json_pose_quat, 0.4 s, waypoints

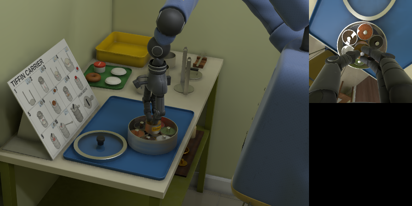R 518 28 110, 0 0 -100, 78 -63 0, 0, tips 0 -12 176, 15 11 178, -15 9 178. Camera -228 1413 1011, 42 -77 -47, -86 -50 6
{"arm": {"position": [0.518, 0.028, 0.110], "rotation": [0.001, -0.903, -0.430, 0.002], "gripper": 0.000, "thumb": [0.000, -0.012, 0.176], "index": [0.015, 0.011, 0.178], "middle": [-0.015, 0.009, 0.178]}}

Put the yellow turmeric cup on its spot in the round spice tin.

{"arm": {"position": [0.518, 0.028, 0.077], "rotation": [0.000, -0.903, -0.430, 0.001], "thumb": [0.000, -0.009, 0.175], "index": [0.015, 0.009, 0.177], "middle": [-0.015, 0.007, 0.177]}}
